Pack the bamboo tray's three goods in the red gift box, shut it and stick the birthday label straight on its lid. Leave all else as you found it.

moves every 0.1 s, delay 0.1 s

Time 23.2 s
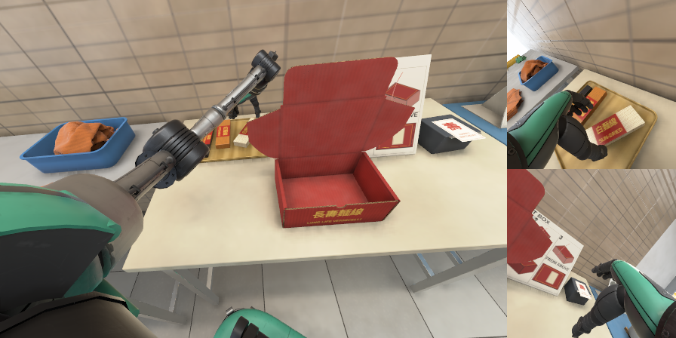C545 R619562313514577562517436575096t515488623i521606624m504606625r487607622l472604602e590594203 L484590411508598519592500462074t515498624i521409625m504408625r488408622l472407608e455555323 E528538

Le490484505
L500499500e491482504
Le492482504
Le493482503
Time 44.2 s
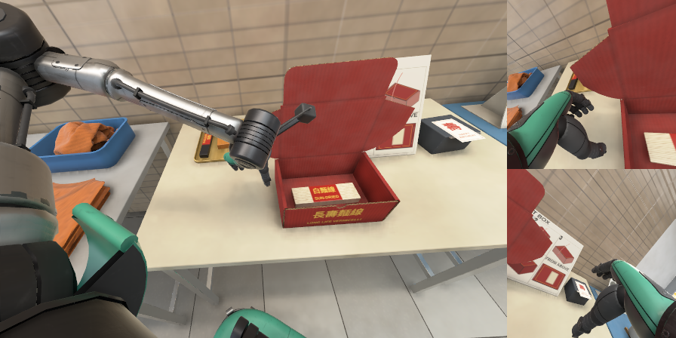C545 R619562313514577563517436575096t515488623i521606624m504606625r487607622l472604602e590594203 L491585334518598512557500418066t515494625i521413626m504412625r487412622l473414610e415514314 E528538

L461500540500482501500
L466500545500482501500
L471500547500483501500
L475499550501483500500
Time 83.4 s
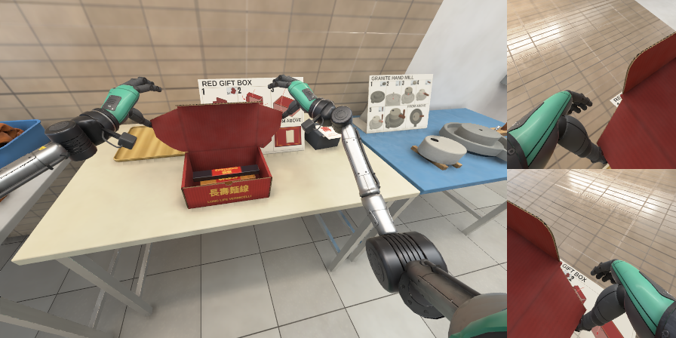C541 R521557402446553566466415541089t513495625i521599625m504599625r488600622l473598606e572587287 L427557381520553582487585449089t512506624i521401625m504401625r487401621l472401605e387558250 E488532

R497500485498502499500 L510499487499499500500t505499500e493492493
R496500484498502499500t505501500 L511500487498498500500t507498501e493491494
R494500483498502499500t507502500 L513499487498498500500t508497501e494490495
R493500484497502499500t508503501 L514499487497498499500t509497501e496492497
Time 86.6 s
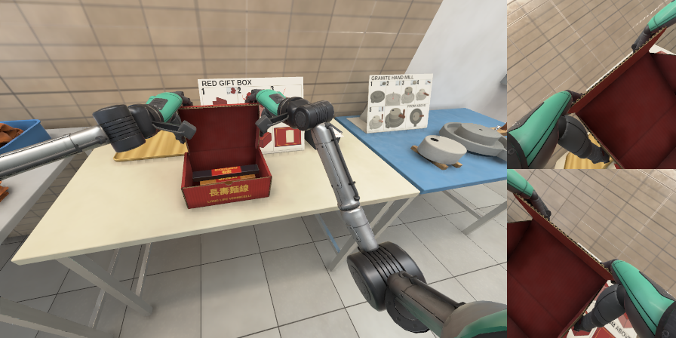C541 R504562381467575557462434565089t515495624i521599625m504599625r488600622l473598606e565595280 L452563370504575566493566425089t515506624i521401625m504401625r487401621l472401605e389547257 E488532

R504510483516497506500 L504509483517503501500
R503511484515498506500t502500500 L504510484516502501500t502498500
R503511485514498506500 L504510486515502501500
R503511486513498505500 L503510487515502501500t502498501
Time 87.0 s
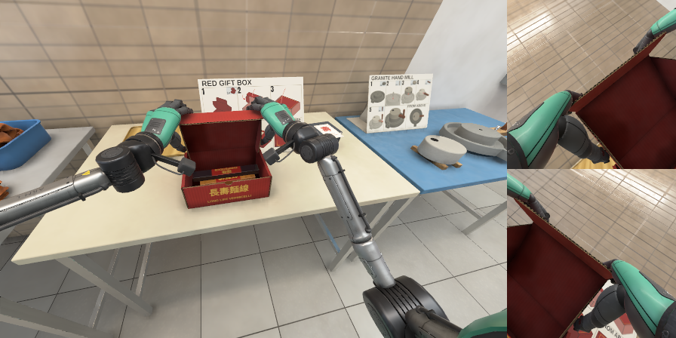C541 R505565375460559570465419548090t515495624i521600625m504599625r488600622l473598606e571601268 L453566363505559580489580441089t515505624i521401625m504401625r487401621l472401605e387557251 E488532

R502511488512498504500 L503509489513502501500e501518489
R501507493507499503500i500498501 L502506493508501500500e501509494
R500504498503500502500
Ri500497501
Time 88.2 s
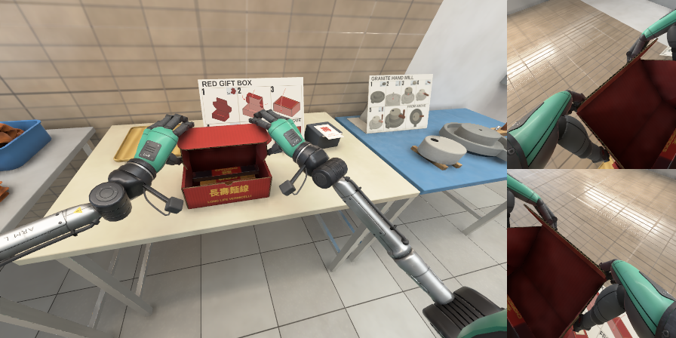C541 R509570368452551571455416529087t515497625i521600625m504598625r488597622l473594607e597589266 L454571355513551585471584454088t515504625i521401625m504401625r487401621l472401605e382557241 E488532

R506510480485494496500t500511501i500492501m500497500 L503510480485506497500
R505511482485495496500t501502500i500496500r500498500l499502499 L503510482485505497500t501500500
R506505487488496497500t501496499i500499499r500497500 L503510484485504498500
R509496494493497499500t501494499i500500499r500497500l499502500 L502507487484503499500t500501500
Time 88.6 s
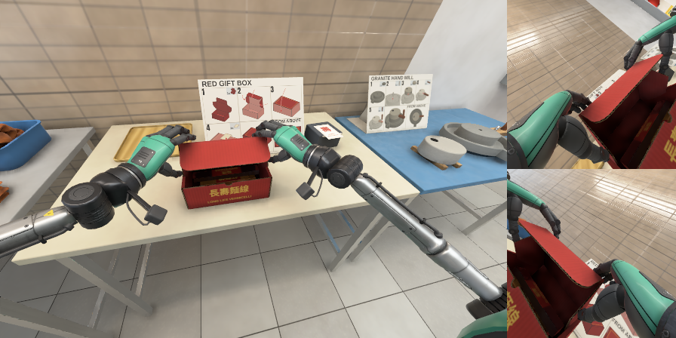C541 R511575360450566556447426541070t514509627i521594626m504594625r488594622l473591608e606581265 L456576347522566572470575441088t516504624i521401625m504401625r487401621l472401605e379550238 E488532

R516487500t500487498i500505499m500504500r500506500l499507497 L501504490484501500500t499501500
R525483505t500488498l499508497 L502500492484499502500
R534483507 L501497493483498505500
R544485510i500501500e525462490 L500495495483498506500i500504501e503464512
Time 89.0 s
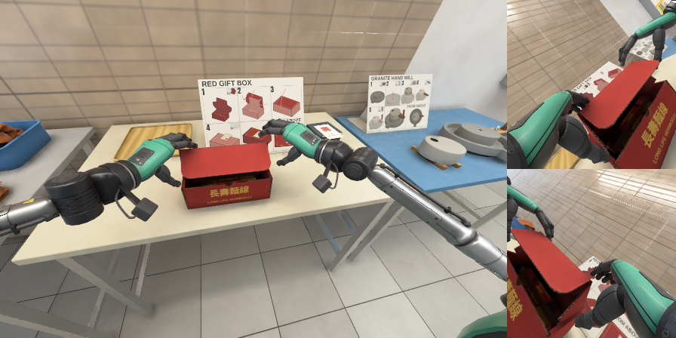C541 R518571360449568552446427543087t515496625i521598625m504598625r488598622l472598606e615568265 L456577342522580556470560426090t515505624i521398625m504401625r487401621l472401605e378540240 E488532

R548490514500502500500m500501500e514483487 L501494496483498506500e505466514
R547498521499506501500 L502494496483496506500i500505501
R545505527499509501500 L503494496484493506500i500506501
R546508531499511501500 L504495496487490505500
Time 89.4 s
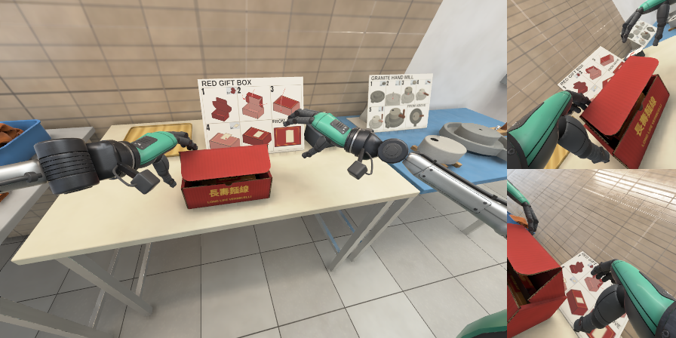C541 R537568367452569554449427546089t515495624i521599625m504599625r488599622l472599605e618565261 L457575340513592537469539413090t515505624i521399625m504401625r487401621l472401605e381528245 E488532

R546509531498512501500 L506496496490487503500i501506502
R547509531498512501500 L507496496493485502500
R547508531499511501500e496503506 L508497497496483501500
R547509531499511500500e495504508 L509499498498481501500i500505501
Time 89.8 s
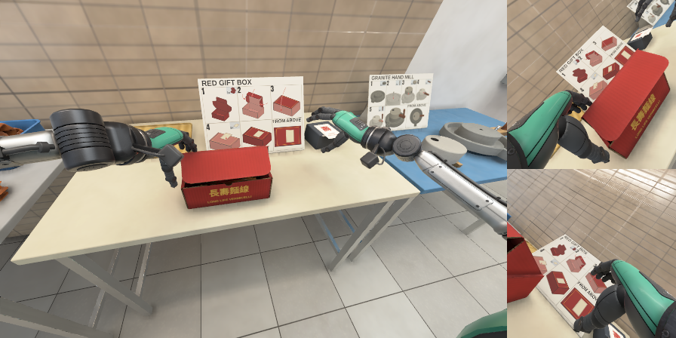C541 R557572380459569560458428555090t515495624i521599625m504599625r488599622l472599605e616568262 L459573338504597526486526405089t515505624i521401626m504401625r487401621l472401605e386524253 E488532

R547509531499512500500e493504511 L508499499499484500500
R547509532499512501500e491505513 L505500499499491500500
R546507531499512501500 Li500504500
R544508529499511500500
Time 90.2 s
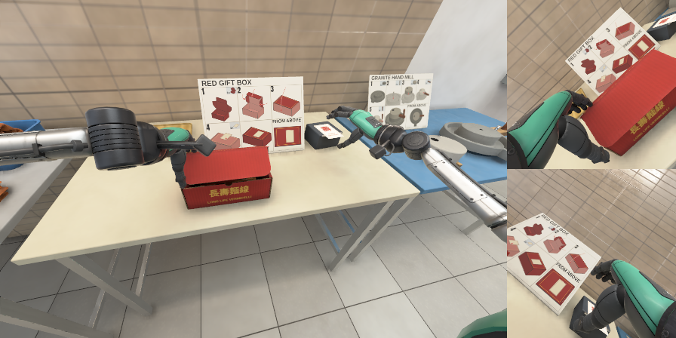C541 R576576393468570564468428562090t515495624i521599625m504599625r488599622l472599605e613570267 L461573338499597524503524403088t515505624i521402626m504401625r487401621l472401605e389523258 E488532

R539506526500510500500 Li500503500
R530505520500508500500
R519503513500506500500
R509501506 Li500502501
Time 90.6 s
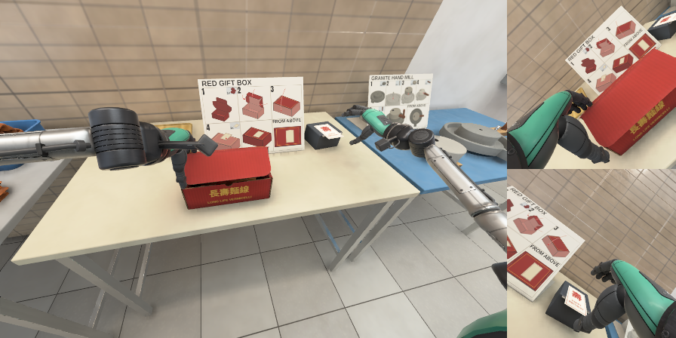C541 R591578403476570567476429566090t515495624i521599625m504599625r488599622l472599605e609571273 L461573338499597524503524403088t515505624i521402625m504401625r487401621l472401605e389523258 E488532

hold
hold
hold
L500500500
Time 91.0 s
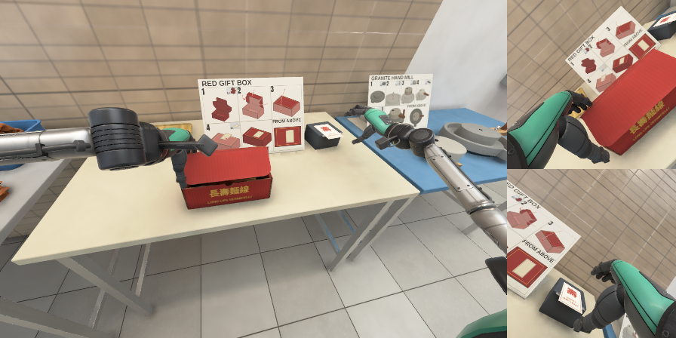C541 R592578404477570567478429567090t515495624i521599625m504599625r488599622l472599605e608571274 L461573338499597524503524403089t515505624i521402626m504401625r487401621l472401605e389523258 E488532

hold
hold
Li500502500
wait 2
Rt500506500i500494500m500495500r500495500l500498501 L503501500502494501500t500495500i499500500m500505500r500506500l500504502
Rt500512500i500489500m500489500r500489500l500493503 L507501501505489501500t500489500i500499500m500511500r500511500l500509504
Rt500513500i500488500m500488500r500488500l500491504 L508501502506488501500t500489500m500512500r500513500l500510504
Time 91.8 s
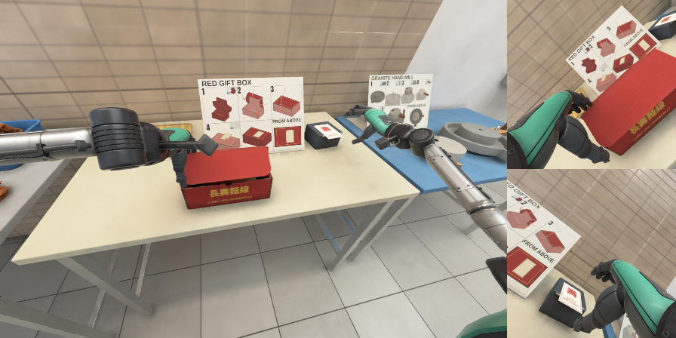C541 R592578404477570567477429567082t515498624i521595625m504596625r488596622l472598606e609571274 L462573338498597526508526404084t515502625i521402625m504404625r487405621l472403606e392523261 E488532

Rt500512500i500488500m500488500r500488500l501491503 L505501503507490501500t500489500m500499500r500512500l500511502e512498513
Rt500512500i500488500m500488500r500488500l501490501 L502502503508493501500t500489500r500512500l500512501
Rt500512500i500488500m500488500r500488500l500488500 L501502503509496501500t500489500r500499500l500510500
Rt500510500i500489500m500488500r500488500l500490500 L501503503509498502500t500501500i500501500m500501500r501493500l500499500
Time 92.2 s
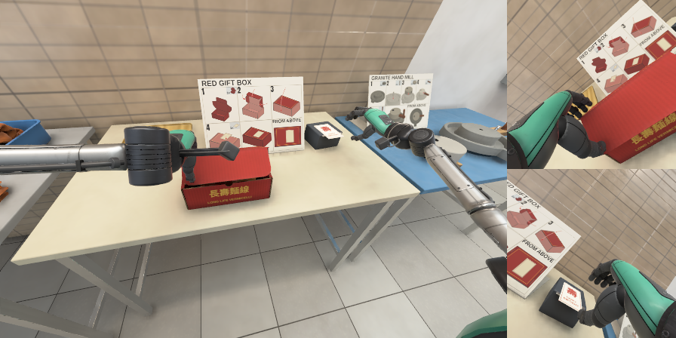C541 R592579404477570567478429567050t515514624i521579625m504580625r488579622l473584610e608571273 L463574340493593535519536409070t515488625i521401625m504405625r487418622l473419610e395523265 E488532

R499499500t500508500i500495500m500495500r500495500l500490500 L500503504510499502500t500497500i500505501m500505500r501493500l500488499
Rt500502500i500496500m500496500r500496500l500496500 L500502505511499502500t500496499i500506501m500505500r500497500l500489499
Rt500502500m500498500l500496500 L499503504511499502500t500493499i500506501m500504500r500501500
Rt500502500i500497500 L500502504511500503500t501492499i500505500m500504500l500501500
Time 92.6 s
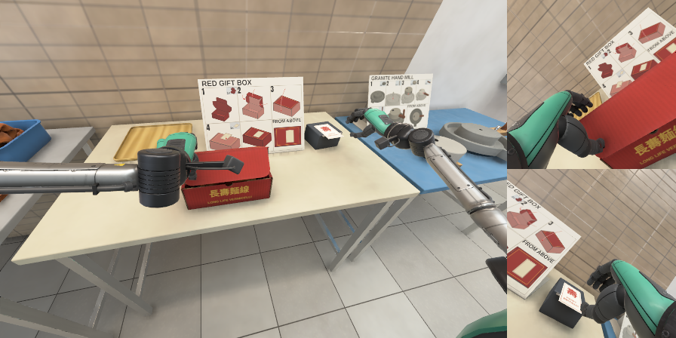C541 R592578404477570567478429567033t515522624i521570625m504571625r488571622l473573609e608571274 L463575342489587548520549415061t515484624i521406626m504409625r488411622l472409609e396526266 E488532

Rt501512498i500493499m500496499l500499500 L499502504511500503500t501492499i500505500m500504500l500502501
Rt500502500i500499500m500499500 L499502504511500502500t501491499i500505500m500505500r500502500l500503500e504504504
Rt500498500i500502500 L499502504511500502500t501491499i500505500m500505500l500503500e504504504
L499501504512500502500t501490498i500506499m500506499r500502500l500503500e506505505
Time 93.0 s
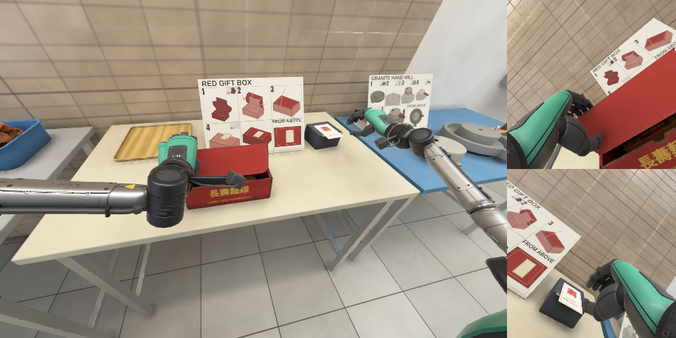C541 R592578404477570567478429567024t515528624i521566625m504568625r488570622l473572609e608571274 L463575344486578560518562424049t515477623i521413626m504414625r488413622l473413609e398528268 E488532

Rm500501500 L499501504512500502500t501490498i500506499m500506499r500502500l500503500
L499502504511500502500t501489498i500507499m500507499r500502500l500504500
L499502503510500503500t501488498i500507500m500507500r500502500l500505500
L500504501510500503500t501488497i500508499m500507499r500503500l500505500
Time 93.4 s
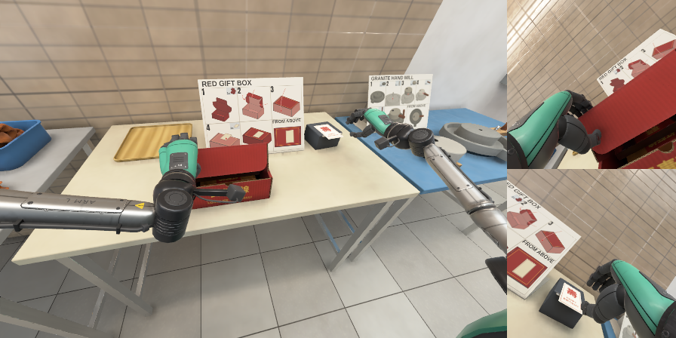C541 R592578404477570567478429567030t515524624i521569625m504569625r488570622l473572609e608571274 L462575346483567572516574434035t516469622i521419625m504419625r488415622l473417609e399531270 E488532

L500506499510500502500t501488497i500508499m500508499l500504500
L501509498509500502500t500492498r500502500l500504500
L501510496506500501500t499500501i500503500m500505500l500503500
L501511494504500501500t499504502i499500500m500503500
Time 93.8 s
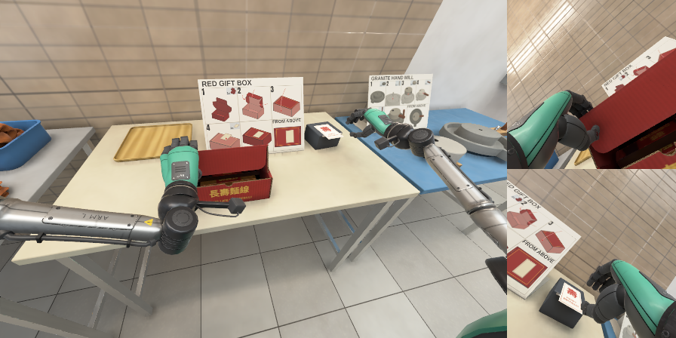C541 R592578404477570567478429567030t515524624i521569625m504569625r488570622l473572609e608571274 L462577345481557580513582445025t516463622i521423625m504423625r488418622l473423609e401535271 E488532

L501511494i500499500r500501500e505505504
L501511495501500500500t500504501i500498500m500501500
L501510496t500504501
L500507498t500505501i500498500
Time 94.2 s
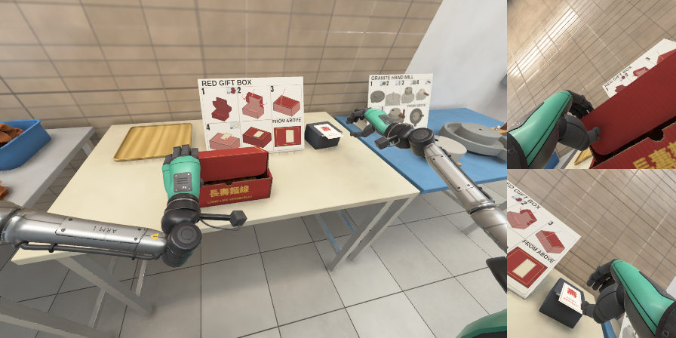C541 R592578404477570567478429567030t515524624i521569625m504569625r488570622l473572609e608571274 L463581343481554582512584447030t515467623i521422625m503423626r488418622l473424609e402537272 E488532

L500504500m500501500
Li500500501m501503499l500502500
hold
Lm500502500
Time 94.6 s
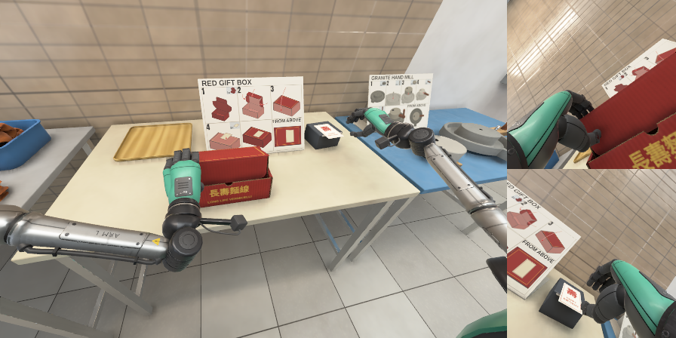C541 R592578404477570567478429566030t515524624i521569625m504569625r488570622l473572609e608571274 L463582342481554582512584447034t515471624i521420626m504423625r488418622l473425609e402537273 E488532

Lt500501500i500500499m500502500
hold
L500501500497500500500t500503501m500501500l499499500
L500502498494500499500t500508501m500500499r500502500l499496500
L500502497489500498500t500512501i500501501m500498500l500494500
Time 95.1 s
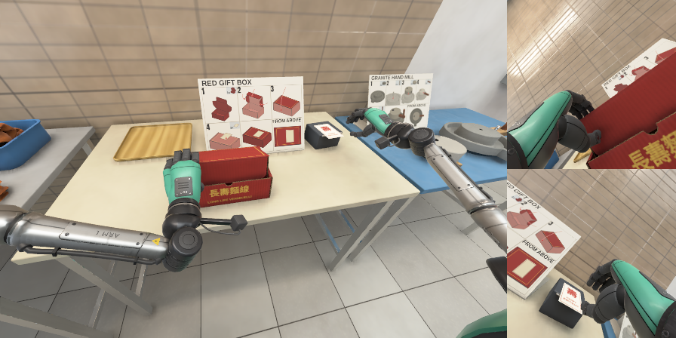C541 R592578404477570567478429567030t515524624i521569625m504569625r488570622l473572609e608571274 L463582342481557580513582445036t515473624i521421625m504423626r488419622l473425609e402537272 E488532

L500502497486499497500t500511500r500502500l500495500
L500501497483500496500i500501500e494488494
L501502496482500496500
L501503497481500496500i500502500
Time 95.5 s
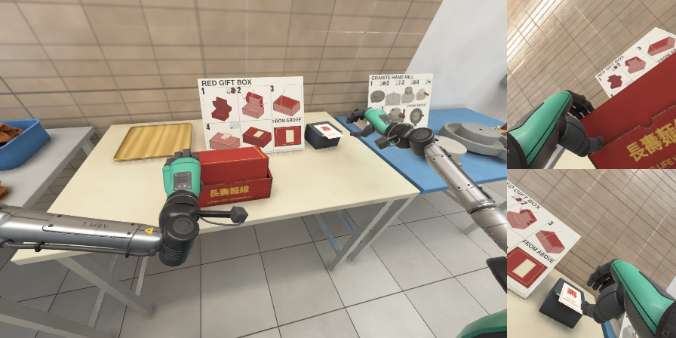C541 R592578404477570567478429567030t515524624i521569625m504569625r488570622l473572609e608571274 L464584340484573567517569429049t515485624i521420626m504420626r488421622l472420609e399533270 E488532

L500505497482500496500i500503500
L500506497483500496500m500502499
L500508497484500497500
L501509498486500497500m500503499e499495499
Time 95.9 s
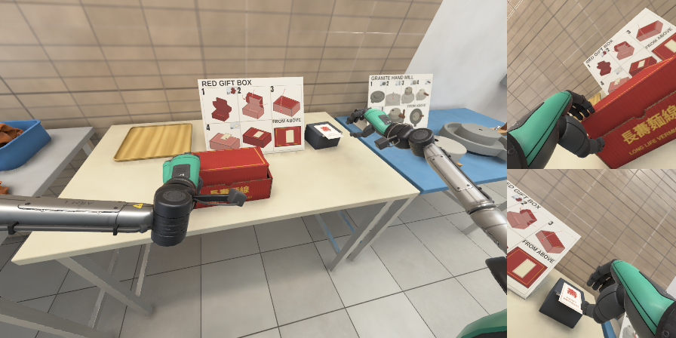C541 R592578404477570567478429567030t515524624i521569625m504569625r488570622l473572609e608571274 L464586338489588547520548415049t515485624i521421626m504420625r488421622l472419609e397532268 E488532

L500509498488500497500i500503499
L500510498490500498500
L500511498493500498500m501503500
L500512499
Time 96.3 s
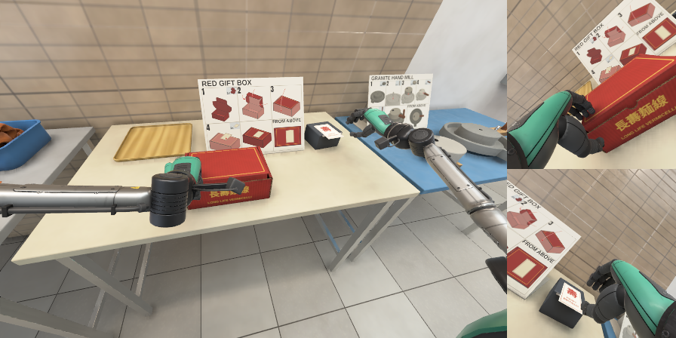C541 R592578404477570567478429567030t515524624i521569625m504569625r488570622l473572609e608571274 L464591337492594532521533408048t515485624i521423625m504421625r488421622l472419609e397531268 E488532

L500511499498500500500i500500501
L500499500i500498501
L500481500499501500500e496489496
L497470503500507500500m499500500e489483488
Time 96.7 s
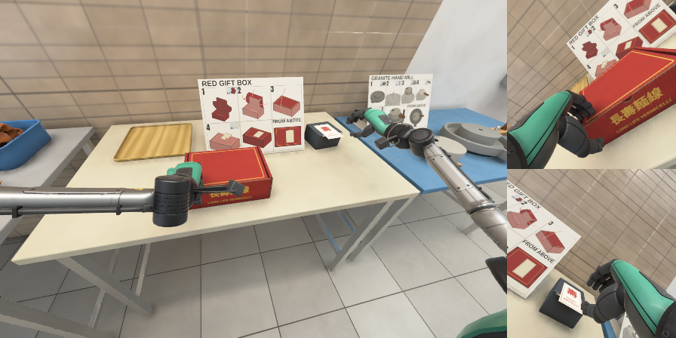C541 R592578404477570567478429567030t515524624i521569625m504569625r488570622l473572609e608571274 L464593337492595530522531407047t515485624i521422626m505423625r488421622l472419609e397531267 E488532

L494470506499514500500m499498500e484483481
L491477513499518500500
L490484519499519500500
L491491524499520500500
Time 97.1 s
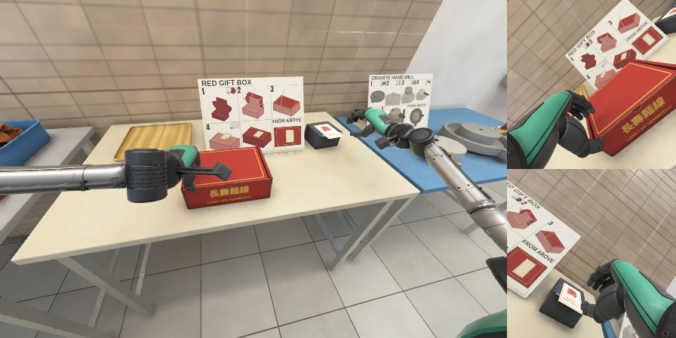C541 R592578404477570567478429566030t515524624i521569625m504569625r488570622l473572609e608571274 L462582341498595530503530405048t515485624i521422626m504422625r488421622l472419609e390526260 E488532

L492494527499520500500
L492495527499520500500
L491495527498520500500
L491494527498520500500e505487503
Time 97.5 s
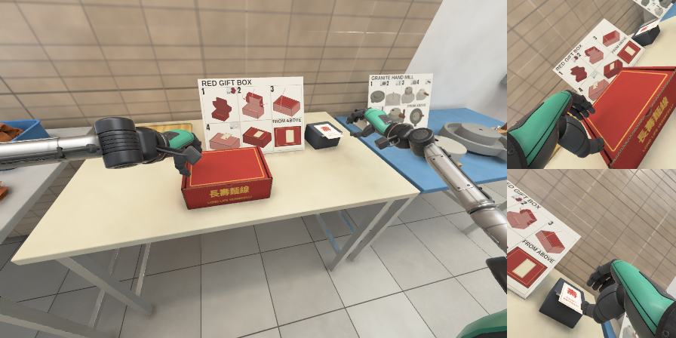C541 R592578404477570567478429567030t515524624i521569625m504569625r488570622l473572609e608571274 L459579351506596527476528407048t515485624i521422626m504422625r488421622l472419609e389524258 E488532

L491494527499519500500
L492494528500519500500
L492495528500519500500
L493494526500518500500
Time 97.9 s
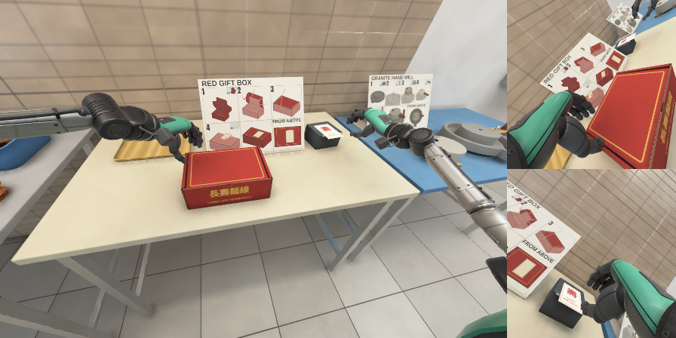C541 R592578404477570567478429567030t515524624i521569625m504569625r488570622l473572609e608571274 L456577362512596523452526416048t515485624i521422626m504422625r488421622l472419609e393523262 E488532

L494495522499517500500
L496496515499513499500
L499498507
hold
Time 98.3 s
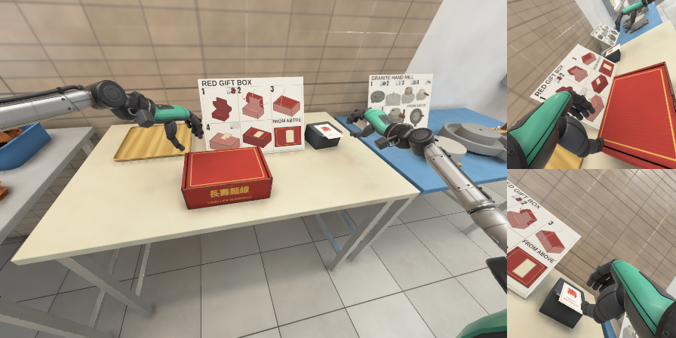C541 R592578404477570567477429567030t515524624i521569625m504569625r488570622l473572609e608571273 L453575370517597519436526428048t515485624i521422626m504422625r488421622l472419609e397531268 E488532

L500500499
Lt500499500i500501500
R500507502503500501500 Lt500494500i500507500m500506500r500506500l500506500
R500520505508500502500 Lt500488500i500512500m500511500r500512500l500512500
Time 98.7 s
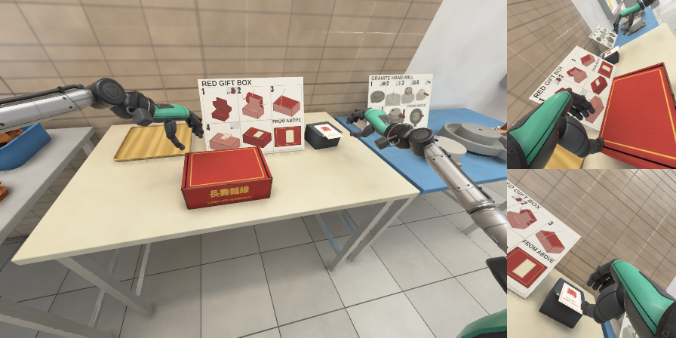C541 R592578404477570568477429566030t515524624i521569625m504569625r488570622l473572609e607572274 L453575370517597519436526428047t515485624i521423626m504422625r488421622l472420609e397531268 E488532

R500533508513500504500 Lt500488500i500513500m500512500r500512500l500512500
R501539510516500505500 Lt500489500i500513500m500512500r500512500l500512500
R498535514514500505500 Lt500490500i500507500m500510500r500506500l500505500
R495524518510501503500 Lt500497500i500505499m500505500r500506500l500506500
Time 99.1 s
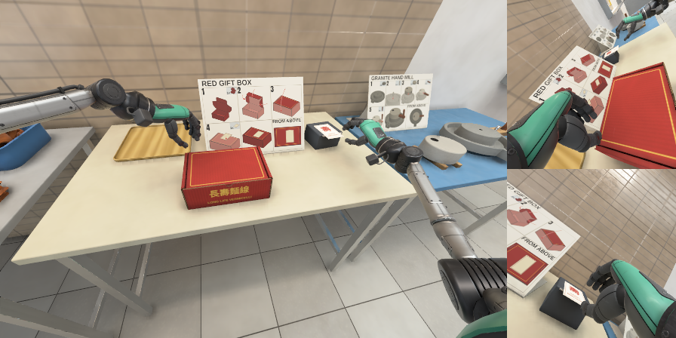C541 R593591408473556579482417553030t515524624i521569625m504569625r488570622l473572609e589585280 L453576370517597519436526428018t515470624i521439626m504437625r488436622l472435609e397531268 E488532

R494512520505501501500 Lt500496500m500503500r500504500
R494505519502501500500 Lt500497499i500503499m500501500
R496501517 Lt501490497i500506499m500502499
R497500514 Lt500497499i499500500m500501500
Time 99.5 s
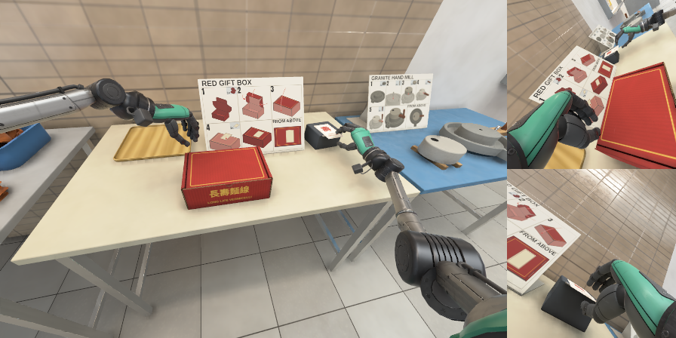C541 R590596416472549582485413547030t515524624i521569625m504569625r488570622l473572609e582579290 L453575370517597519436526428008t515465624i521443625m504441625r488441622l472439609e397531268 E488532

R498499509 Lt500493498i500502499m500502499
Lt499504502i500497501m500500501
hold
hold
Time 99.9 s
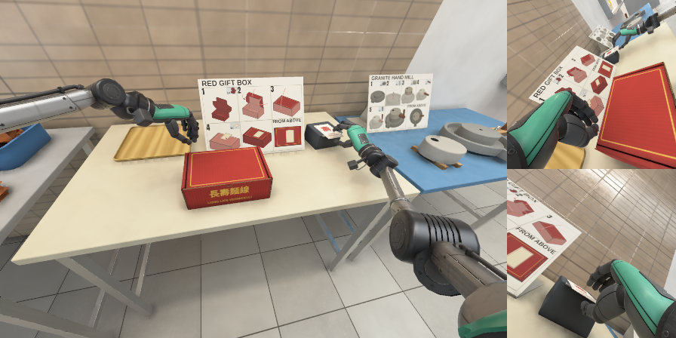C541 R589596419472550582485413547030t515524624i521569625m504569625r488570622l473572609e581576293 L453576370517597519436526428004t515461624i521443625m504442625r488441622l472439609e397531268 E488532

Rr500499500
Rt500504500i500496500m500495500r500495500l500495500
hold
Ri500496500m500495500r500495500l500495500
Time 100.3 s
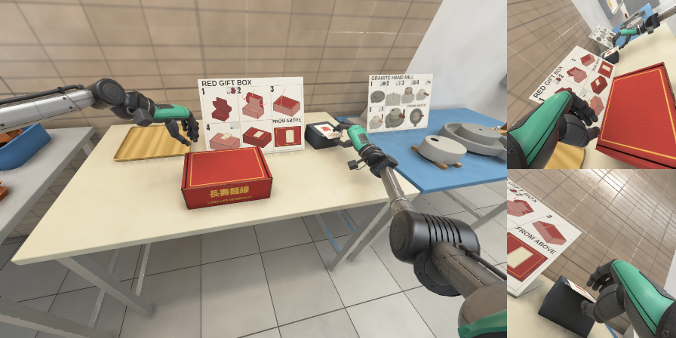C541 R589596419473550582484413547024t515527624i521566625m504566625r488566622l472568609e581576293 L453576370517597519436526428007t515464625i521442625m504442626r488441622l472439609e397531268 E488532

Rt500503500i500496500m500495500r500495500l500495500
Rt500503500i500496500m500495500r500495500l500494500
Rt500503500i500496500m500495500r500495500l500494500
Rt500503500i500495500m500495500r500495500l500494500
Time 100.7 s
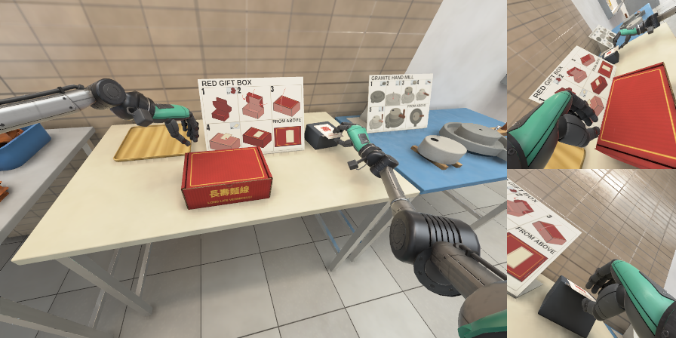C541 R589596419473550582485413547015t515530624i521561625m504560625r488560622l472561610e581576293 L453576370517597519436526428007t515464625i521442625m504442626r488441622l472439609e397531268 E488532

Rt500504500i500495500m500495500r500495500l500494500
Rt500504500i500495500m500495500r500495500l500494500
Rt500504500i500495500m500495500r500495500l500495500
Rt500504500i500495500m500495500r500496500
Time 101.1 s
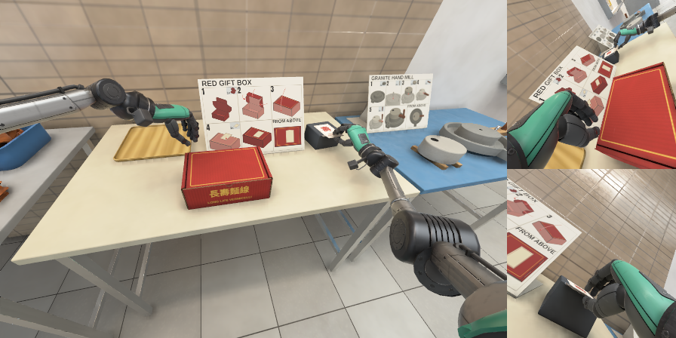C541 R589596419473550582484413547005t515535624i521555625m504553626r488553622l472554610e581576293 L453576370517597519436526428007t515464625i521442625m504442626r488441622l472439609e397531268 E488532

Rt500504500i500495500m500497500
Rm500499500
R499500500t500506498i500497498m500498498r500495500l501496500
Rt501512495i500495497m500496497
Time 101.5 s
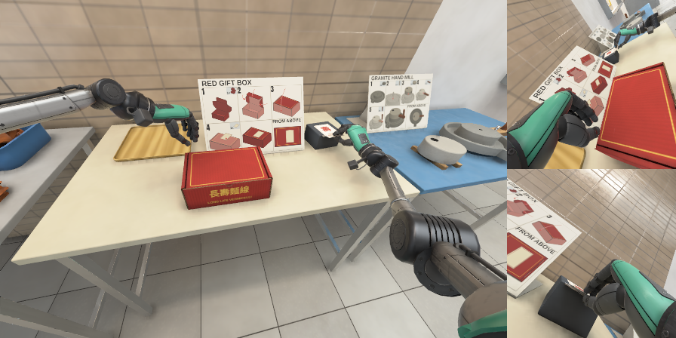C541 R589596419473550582484413547000t515537624i521551626m504552626r488550622l472552610e581576293 L453575370517597519436526428007t515464625i521442625m504442626r488441622l472439609e397531268 E488532

Rt502516494i499493496m500494497r500497499
R500495500r501496498
R500486500
R500475499i500494498
